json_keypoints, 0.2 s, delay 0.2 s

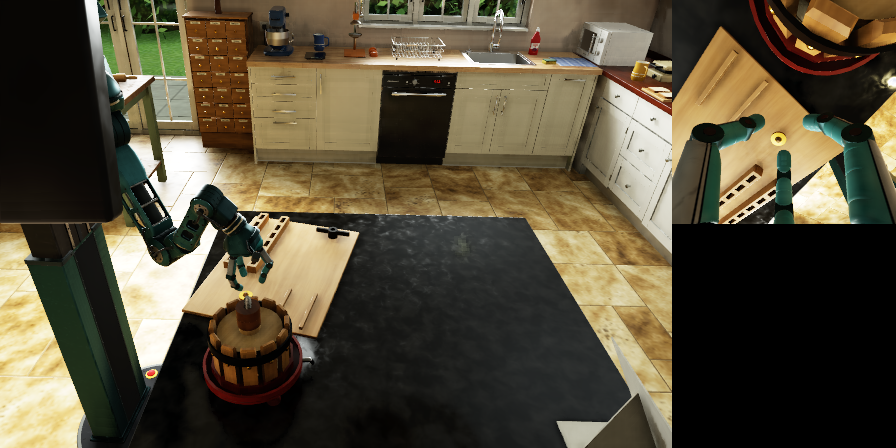R 469 -159 148, 5 -2 -100, -100 -6 -5, 52, tips 0 -35 153, 30 17 152, -29 17 153. Base. Camera 754 -1160 952, -5 85 -53, 100 7 2
{"arm": {"points": [463.5, -155.8, 268.3, 505.1, -156.5, 150.1, 433.6, -161.1, 146.8], "thumb": [0.0, -34.6, 152.8], "index": [29.6, 17.1, 152.4], "middle": [-29.3, 16.9, 152.8]}, "base": [0.0, 0.0, 0.000]}

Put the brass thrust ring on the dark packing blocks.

{"arm": {"points": [436.0, -83.4, 195.0, 474.4, -76.4, 75.8, 403.0, -89.0, 74.2], "thumb": [0.0, -34.7, 152.9], "index": [30.2, 17.3, 152.5], "middle": [-29.7, 17.0, 152.9]}, "base": [-0.2, 0.0, 0.000]}
